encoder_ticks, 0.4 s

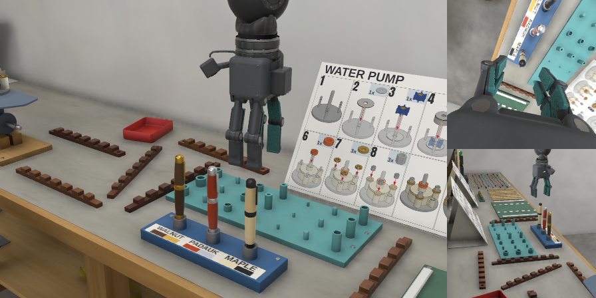R joints 147 2 -12 106 7 -41 53, 718 -340 220, 0 -1 -100, 94 35 0, 64. Torso joints 647. Base. Camera 185 -852 509, 63 69 -37, 74 -67 0
3715,2069,1914,3252,2128,1581,2656,64,647,0,0,2048

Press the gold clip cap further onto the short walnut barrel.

3770,2126,2015,3274,1968,1554,2363,112,647,0,0,2048
